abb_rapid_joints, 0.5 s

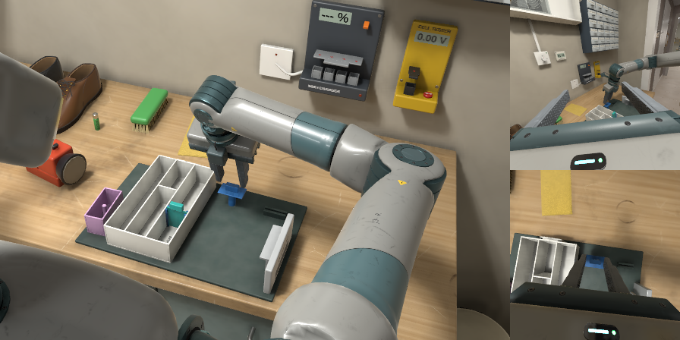R joints 81 18 -85 93 -119 88 80, 697 -32 86, 35 -3 -94, -9 -100 0, 43. L joints 13 40 32 135 -82 71 -11, 498 302 363, 64 -76 -7, -76 -64 3, 128. Torso joints 773. Base. Camera -114 -241 806, 75 15 -64, 23 -97 5
T_ROB_R: MoveAbsJ [80.7,18.1,-85.5,93.3,-119.2,88.4,79.7], vmax, fine, tool0;
T_ROB_R: g_MoveTo 42.9;
T_ROB_L: MoveAbsJ [13.3,40.1,32.1,134.8,-81.5,71.1,-11.1], vmax, fine, tool0;
T_ROB_L: g_MoveTo 128.0;
Set_torso [772.7];
Set_base [0.0,0.0,0.0];

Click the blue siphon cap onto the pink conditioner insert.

T_ROB_R: MoveAbsJ [79.2,18.2,-86.2,93.0,-120.7,87.2,79.9], vmax, fine, tool0;
Set_base [0.1,0.0,0.0];
